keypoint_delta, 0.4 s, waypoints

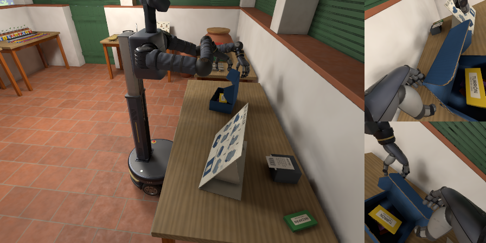R 280 470 1303, 13 99 3, 99 -13 -7, 54, tips 15 12 124, 21 81 126, 4 81 125, -13 82 121, -27 84 109. L 445 569 1444, -10 99 -13, -42 8 90, 54, tips 15 -12 124, 21 -81 125, 4 -81 125, -12 -82 122, -27 -84 109. Base. Camera 780, 0 57 82, 100 0 0

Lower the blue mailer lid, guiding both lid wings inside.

R558514424487499500495501534t500500500i500500500m500500500r500500500l500500500 L500500500t500500500i500500500m500500500r500500500l500499500 B500500500
